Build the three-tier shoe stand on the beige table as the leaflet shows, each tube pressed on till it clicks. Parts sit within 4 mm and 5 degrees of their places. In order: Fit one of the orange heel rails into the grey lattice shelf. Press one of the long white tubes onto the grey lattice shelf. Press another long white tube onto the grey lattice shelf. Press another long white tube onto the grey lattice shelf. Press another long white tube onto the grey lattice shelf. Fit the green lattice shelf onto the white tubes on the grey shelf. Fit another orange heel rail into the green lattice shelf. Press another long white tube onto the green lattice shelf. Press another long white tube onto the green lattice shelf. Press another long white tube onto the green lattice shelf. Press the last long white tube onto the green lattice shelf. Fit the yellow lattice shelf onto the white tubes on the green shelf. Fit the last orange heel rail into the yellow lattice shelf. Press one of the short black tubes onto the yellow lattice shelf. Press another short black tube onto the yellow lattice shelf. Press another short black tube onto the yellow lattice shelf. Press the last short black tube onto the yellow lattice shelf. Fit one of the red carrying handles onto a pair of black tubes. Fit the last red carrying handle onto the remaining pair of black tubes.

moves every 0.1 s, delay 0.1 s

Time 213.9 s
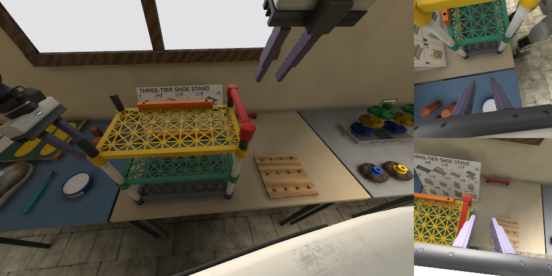C547 R540535333496590543600501507040e610506291 L398595319526596502507500400038e378552246 E485547

R519501505
R510503503
hold
hold
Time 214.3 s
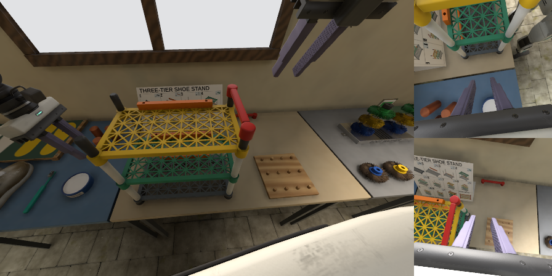C547 R547535335496590543600501507040e613509289 L397595319526596502507500400038e378552246 E485547

hold
hold
B500500501
B500500511
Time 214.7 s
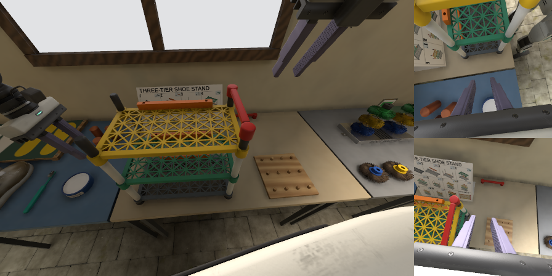C547 R547535335497590543600500507040e613509289 L398595319526596502507500400038e378552246 E485547

B500500528
R498500500 L498500499 B500500544
B500500553
B500500553
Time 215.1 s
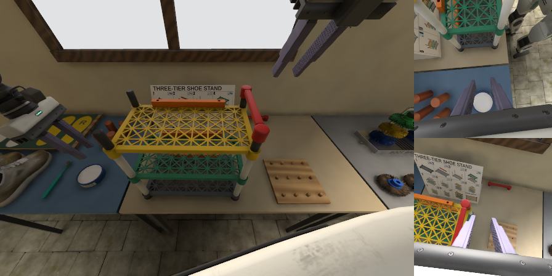C547 R546535335496590543600500507040e613509289 L397595319526597502507500400038e378551246 E485547

R500500500 B500500544
L501500500 B500500528
R501500500 B502500512
R502500500 L502500501 B512500510
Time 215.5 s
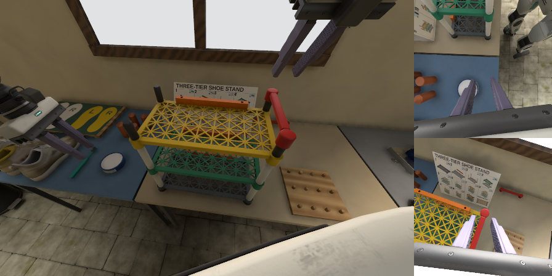C547 R546535335497590543600500507040e614509289 L397595319526596502507500400038e378552247 E485547

B528500520
L498502502 B542501531
B547502535
B542502532
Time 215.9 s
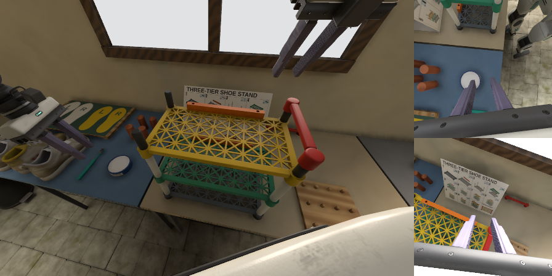C547 R547535335496590543600500507040e614509289 L397595319526597502507500400038e378552246 E485547

R500499498 B530501523
B513500511
L502498499
R502499497
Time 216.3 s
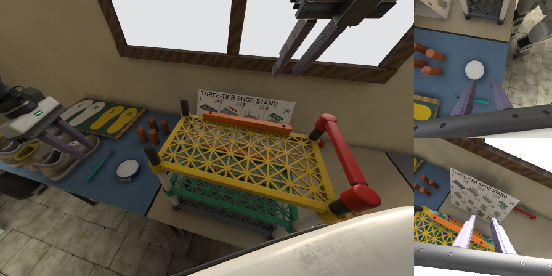C547 R547535335497590543600500507040e613508289 L398595319526596501507499400038e378552246 E485547

hold
hold
hold
hold
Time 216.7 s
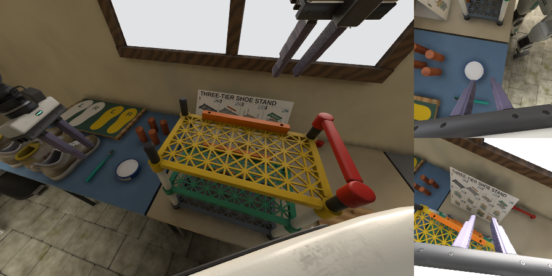C547 R547535335497590543600500507040e613509289 L398595319526596502507500400038e378552246 E485547

R509504503500497499516
R518510509499493498500
R525521513498489498500
R530531514498487497500
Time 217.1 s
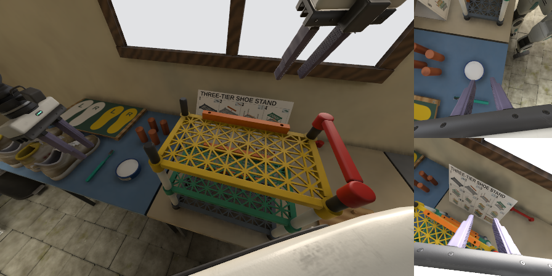C547 R552538338495591542599499515056e616512288 L398595319526596502507500400038e378552246 E485547

R532536514499487497500
R532537515499487497500
R532537515499486496500
R532538515500486496500
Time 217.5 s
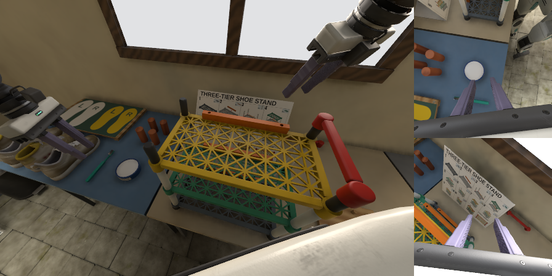C547 R566554344491592538594495535056e625524280 L397595319526596502507500400038e378552247 E485547

R532538515500487496500
R532538515500487496500
R531538515500487496500
R532537515500487496500
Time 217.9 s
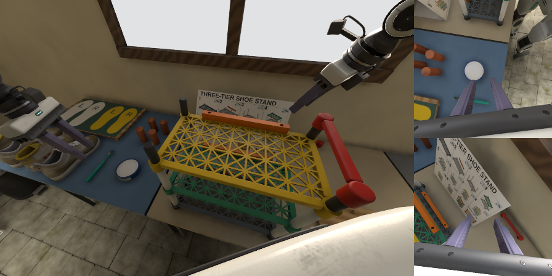C547 R580571351488593535584490553056e631532272 L398595319526596502507500400038e378552246 E485547

R532538515501487496500
R532538515501487497500
R532538515501486496500
R531537515501486496500
